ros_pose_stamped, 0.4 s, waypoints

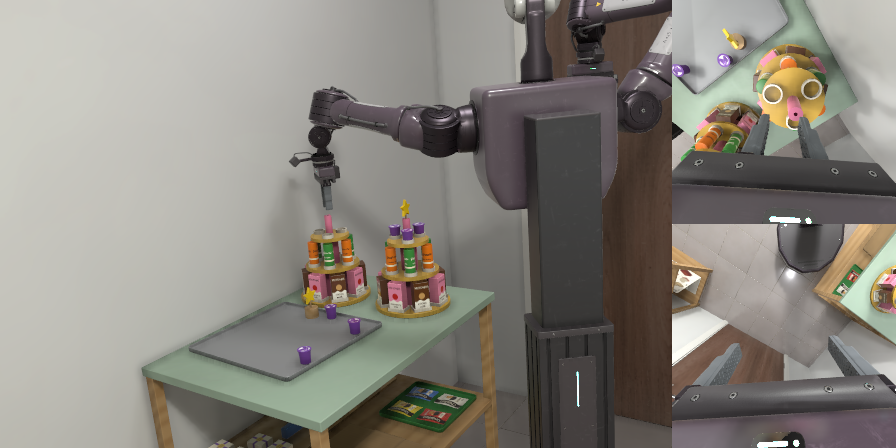R 375 -238 521, 0 0 -100, 0 100 0, 110. L 518 510 299, 1 0 -100, 98 18 1, 36. Base. Camera -1534 467 730, 97 1 -23, -1 -99 -10
right_pose: {position: {x: 0.3755, y: -0.2377, z: 0.5214}, orientation: {x: -0.001, y: -1.000, z: 0.000, w: 0.001}}
right_gripper: {position: 0.1100}
left_pose: {position: {x: 0.5177, y: 0.5103, z: 0.2985}, orientation: {x: 0.642, y: 0.767, z: 0.002, w: 0.002}}
left_gripper: {position: 0.0359}
base: {forward: 0.0000, left: 0.0000, turn_left: 0.000}

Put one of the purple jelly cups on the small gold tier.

right_pose: {position: {x: 0.3744, y: -0.2361, z: 0.5220}, orientation: {x: 0.000, y: -1.000, z: 0.001, w: 0.001}}
left_pose: {position: {x: 0.4390, y: 0.4998, z: 0.2587}, orientation: {x: 0.657, y: 0.754, z: 0.002, w: 0.002}}
left_gripper: {position: 0.0520}
base: {forward: -0.0001, left: 0.0000, turn_left: 0.001}
